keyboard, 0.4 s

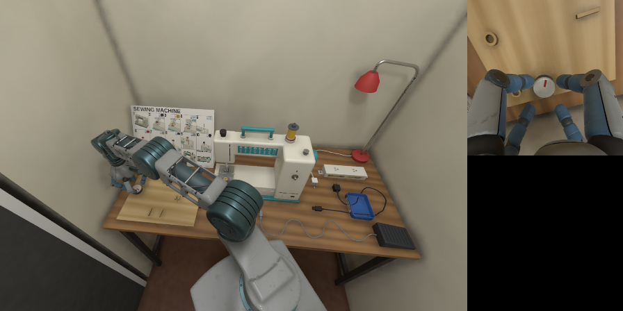R -458 754 515, 0 100 -1, -92 0 -39, 56, tips 0 -37 157, 37 0 157, 0 37 157, -37 0 157. Base. Head -26 47. Camera 1537, 0 74 68, 100 0 0

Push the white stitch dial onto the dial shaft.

> f1
